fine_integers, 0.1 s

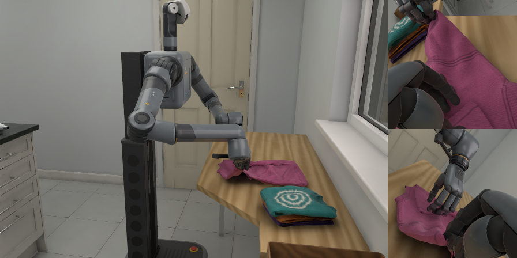R 386 -222 100, 6 40 -92, 12 91 40, 0, tips 16 53 118, 24 57 125, 6 56 125, -13 50 121. L 371 -15 41, -2 3 -100, -35 94 4, 29, tips 17 -24 124, 26 -70 125, 6 -70 125, -15 -70 121. Base. Camera 377 -1522 614, -14 96 -26, 99 14 0
38560,-22228,10039,2077,30356,6354,0,1606,5299,11814,2436,5674,12478,560,5639,12546,-1284,4998,12070,37127,-1506,4083,5550,-30747,-556,2943,1656,-2391,12361,2562,-6991,12450,560,-6977,12476,-1463,-6990,12122,0,0,0

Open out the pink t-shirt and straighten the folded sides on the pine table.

38549,-22222,10048,2076,30354,6354,0,2206,7576,10390,2239,3486,11421,560,4262,11845,-1292,4990,12071,37230,-1817,3472,5556,-30759,-537,2947,1665,-2387,12363,2530,-6957,12447,560,-6984,12472,-1436,-6999,12118,1,0,-1
